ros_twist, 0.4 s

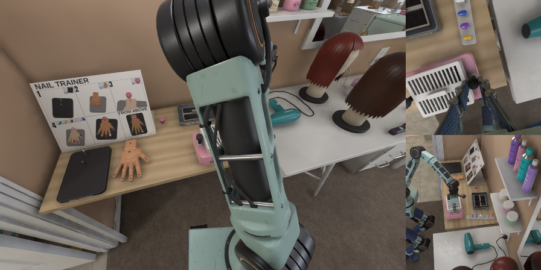R 465 -60 126, 0 1 -100, 17 -98 -1, 25. Base. Camera -2 131 599, 66 -3 -75, -5 -100 0

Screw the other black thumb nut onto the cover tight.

twist: {linear: {x: 0.000, y: 0.000, z: 0.000}, angular: {x: 0.00, y: 0.00, z: -1.71}}
gripper: {position: 0.021}
cmd_vel: {linear: {x: 0.000, y: 0.000}, angular: {z: 0.000}}
